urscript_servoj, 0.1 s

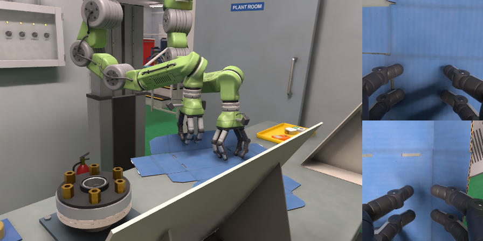R joints -17 -27 78 58 126 139 -14, 440 -87 937, 0 0 -100, -92 39 0, 20, tips 18 -18 146, 18 18 147, -18 18 146, -18 -18 146. L joints -24 9 47 46 144 111 -125, 573 -20 901, 17 -7 -98, -38 -92 0, 50, tips 18 33 147, 18 -32 146, -18 -32 146, -18 32 146. Torso joints 766. Base. Camera 1057 -809 1269, -65 71 -27, 73 68 5
servoj([-0.2979, -0.4786, 1.3676, 1.0062, 2.2065, 2.4336, -0.2394]) # right
rq_move(214) # right
set_thumb([0.018, -0.018, 0.146]) # right
set_index([0.018, 0.018, 0.147]) # right
set_middle([-0.018, 0.018, 0.146]) # right
set_ring([-0.018, -0.018, 0.146]) # right
servoj([-0.4185, 0.1652, 0.8133, 0.7946, 2.5067, 1.9387, -2.1779]) # left
rq_move(155) # left
set_thumb([0.018, 0.033, 0.147]) # left
set_index([0.018, -0.032, 0.146]) # left
set_middle([-0.018, -0.032, 0.146]) # left
set_ring([-0.018, 0.032, 0.146]) # left
set_torso([0.766])
set_base([0.000, 0.000, 0.0000])

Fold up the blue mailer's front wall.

servoj([-0.2863, -0.4540, 1.3752, 0.9609, 2.2075, 2.4664, -0.2673]) # right
rq_move(234) # right
set_thumb([0.018, -0.014, 0.147]) # right
set_index([0.018, 0.014, 0.147]) # right
set_middle([-0.018, 0.014, 0.146]) # right
set_ring([-0.018, -0.014, 0.146]) # right
servoj([-0.4207, 0.1524, 0.7889, 0.7980, 2.5210, 1.9060, -2.1573]) # left
rq_move(154) # left
set_index([0.018, -0.033, 0.147]) # left
set_middle([-0.018, -0.042, 0.148]) # left
set_ring([-0.018, 0.053, 0.148]) # left
set_torso([0.765])
